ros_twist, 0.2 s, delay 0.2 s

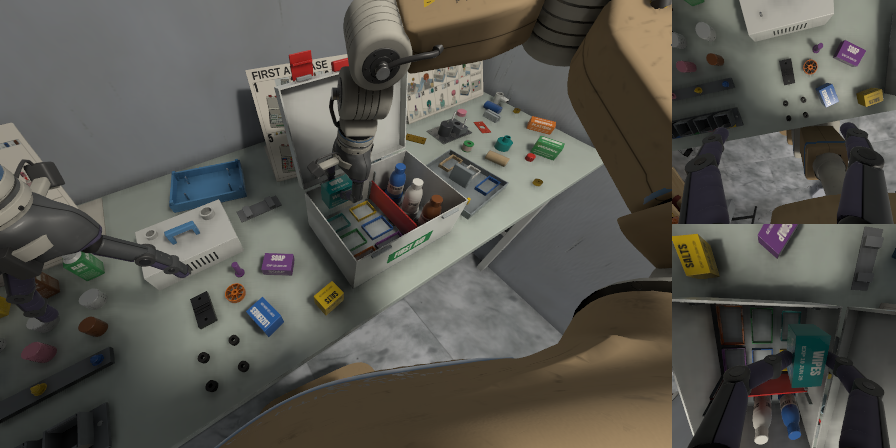R 443 -195 154, 15 3 -99, 98 16 15, 31, tips 0 3 141, 0 50 147. L 312 170 260, 0 0 -100, 0 -100 0, 126, tips 0 75 146, 0 -74 147. Base. Camera 88 -29 567, 56 -23 -80, -38 -92 0

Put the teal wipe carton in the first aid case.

right_twist: {linear: {x: 0.012, y: 0.004, z: -0.148}, angular: {x: 0.00, y: 0.00, z: 0.00}}
right_gripper: {position: 0.016}
right_thumb: {thumb_x: 0.000, thumb_y: 0.000, thumb_z: 0.000}
right_index: {index_x: 0.000, index_y: 0.000, index_z: 0.000}
left_twist: {linear: {x: -0.002, y: 0.000, z: 0.000}, angular: {x: 0.00, y: 0.00, z: 0.00}}
left_gripper: {position: 0.126}
left_thumb: {thumb_x: 0.000, thumb_y: 0.000, thumb_z: 0.000}
left_index: {index_x: 0.000, index_y: 0.000, index_z: 0.000}
cmd_vel: {linear: {x: 0.000, y: 0.000}, angular: {z: 0.00}}
